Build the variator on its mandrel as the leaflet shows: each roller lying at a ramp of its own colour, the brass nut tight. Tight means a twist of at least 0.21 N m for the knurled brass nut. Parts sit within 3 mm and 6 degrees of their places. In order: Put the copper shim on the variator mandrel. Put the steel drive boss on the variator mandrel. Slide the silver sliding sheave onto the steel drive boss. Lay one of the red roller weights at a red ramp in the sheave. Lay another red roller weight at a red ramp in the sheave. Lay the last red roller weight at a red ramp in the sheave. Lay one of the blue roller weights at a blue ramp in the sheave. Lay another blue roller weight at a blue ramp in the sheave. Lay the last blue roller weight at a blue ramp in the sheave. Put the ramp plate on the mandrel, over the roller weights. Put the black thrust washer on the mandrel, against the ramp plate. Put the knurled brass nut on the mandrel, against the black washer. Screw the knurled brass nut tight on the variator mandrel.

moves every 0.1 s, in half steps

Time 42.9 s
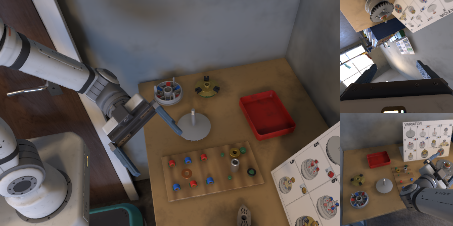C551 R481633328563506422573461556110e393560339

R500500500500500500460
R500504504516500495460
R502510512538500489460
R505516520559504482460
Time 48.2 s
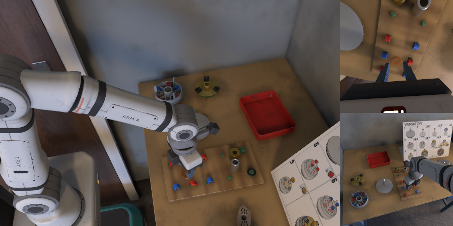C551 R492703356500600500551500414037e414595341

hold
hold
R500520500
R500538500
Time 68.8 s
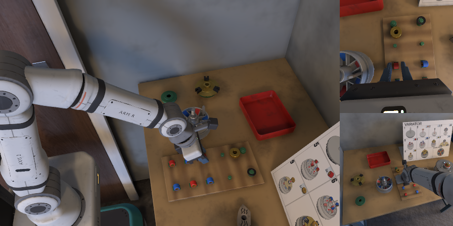C551 R506706368537592507521499402025e413595344

hold
hold
hold
hold
hold
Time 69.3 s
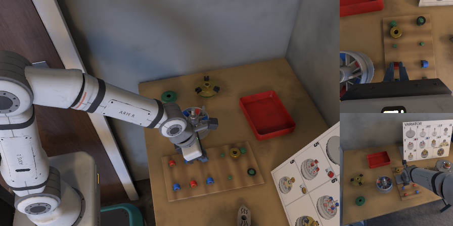C551 R506707368538592507521499402013e413595344

R500484502500498500500
R498458506500494500500
R497432520496482504500
R495414540492462508500
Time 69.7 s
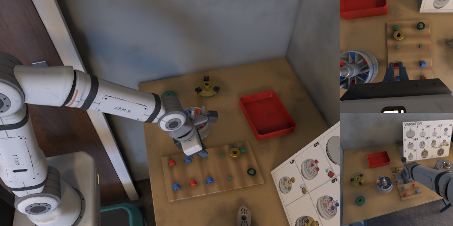C551 R505698370536593509527498404013e409594343

R492410562488446510500
R489416576490438510500
R489430586492434512500
R489444590494432512500
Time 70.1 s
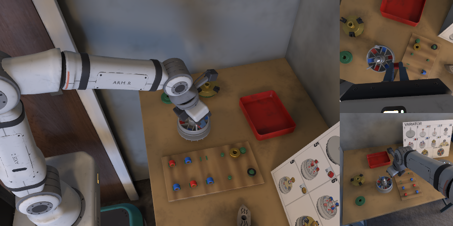C551 R503682383526596513560495420013e408594344

R489468590496432510500
R489498582498434508500
R492526562500448506500
R495546536502468502500
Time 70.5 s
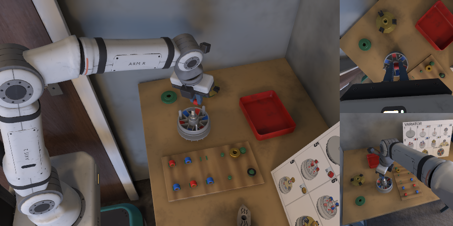C551 R501679402509598519592499461013e416597350

R497542516502486500500
R498522504502496500500
hold
hold
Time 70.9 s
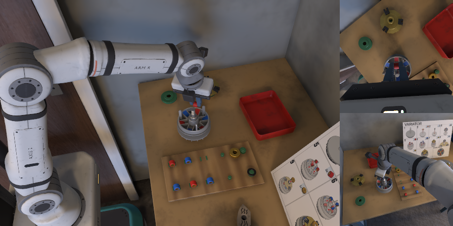C551 R500685404508597521595499468013e418598352

hold
R500522500
R500540498
R500544500
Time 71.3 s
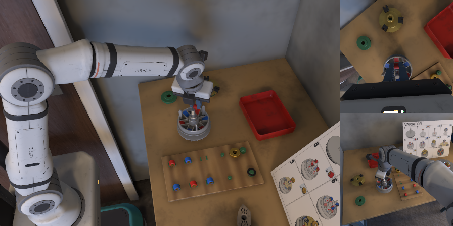C551 R500688404508597521595499468013e419598352

R500536500
R500530500
R500522500
R498512498
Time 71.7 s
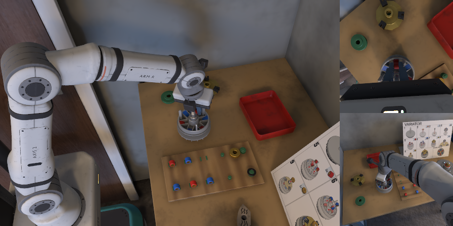C551 R500696404508597521595499467013e421599353

hold
hold
hold
R500500500500500500514
R500500500500500500503
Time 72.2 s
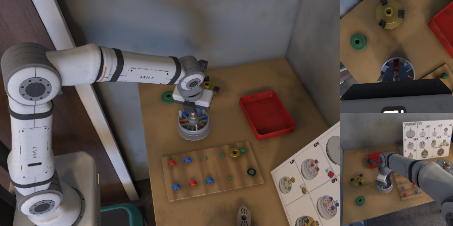C551 R500696404508597521595499468013e421599353

R500486498
R500460494
R496438488500506500500
R491424482498514500500
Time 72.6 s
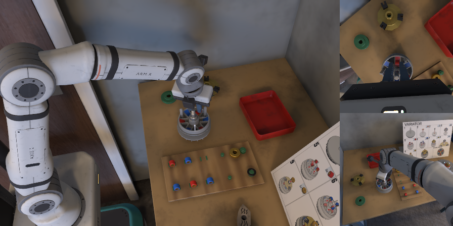C551 R500689403508597521594499466016e418598352

R481438463498532498500
R466474431500556496500
R453508408502570494500
R450532396504574492500
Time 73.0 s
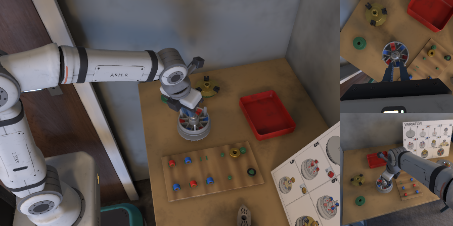C551 R493682390518597516576497435016e404593344

R450548396506574490500
R451558398508574490500
R457560413508564490500
R470556435508546492500
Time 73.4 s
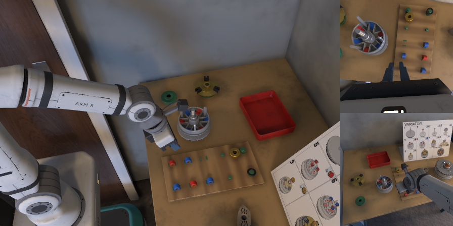C551 R483694369532594509532498405016e389592337

R483542463506528496500
R491520484502512498500
hold
hold
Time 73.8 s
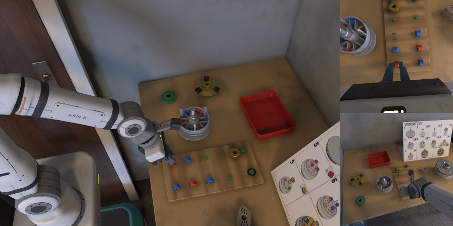C551 R481699364536593507520500402016e387592336

hold
R500516500500502500508
R500532500
R502536500
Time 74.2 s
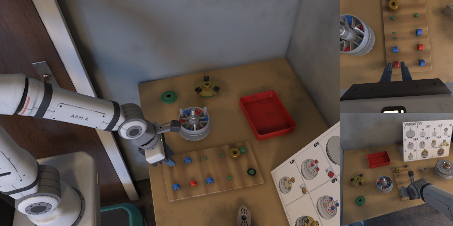C551 R481703364536593507519500402024e390592337

R500530500
R500516500
hold
R500500500
hold
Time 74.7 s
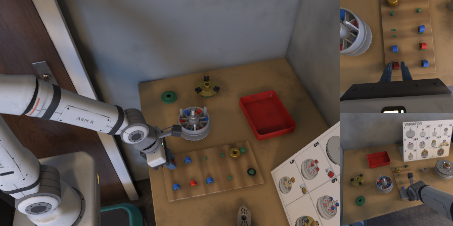C551 R481707364536593507519500402024e393592338

R500500500498500500476
hold
hold
hold
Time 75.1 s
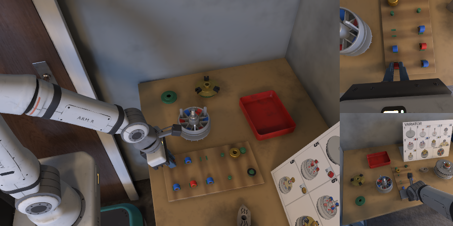C551 R481707364536593506519499402013e393592338

hold
hold
R500496500
R506472506502510504500
R515444518504524508500
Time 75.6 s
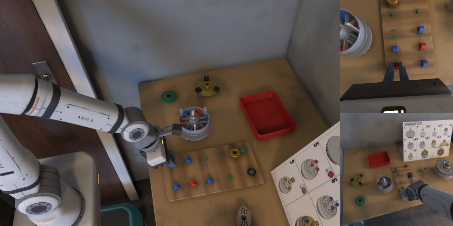C551 R482704364535593506517500401013e392592338

R531424541504544512500
R546420560504564514500
R556426572504574514500
R559436574502576512500
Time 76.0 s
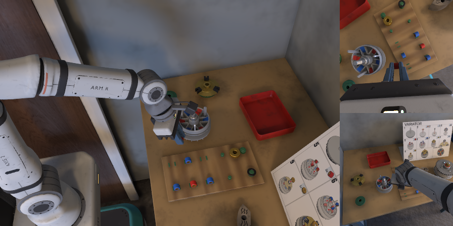C551 R489690374528596497481503402013e399593341

R559452574500576508500
R556470572500574506500
R542502555498558504500
R527526533498536502500
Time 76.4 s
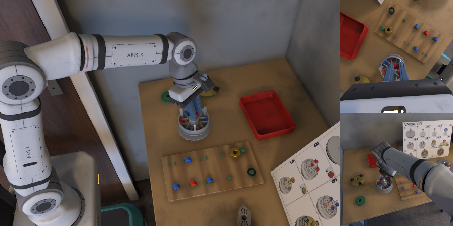C551 R501682390516597484430500429013e416597353

R512524514500518500500
hold
hold
hold
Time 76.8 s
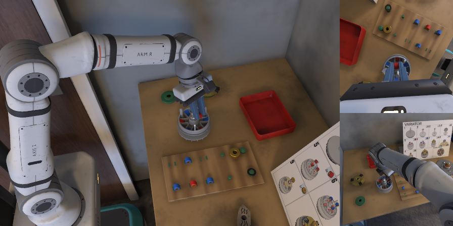C551 R503685391515597483424500435013e419599355

R498512500500512500500
R496526498500524500500
R498540498500518500500
R498544498
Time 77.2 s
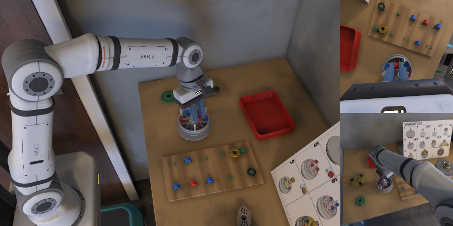C551 R503689391513597481417500444013e421600357

R500538500500502500500
R500528500
R500516500
hold
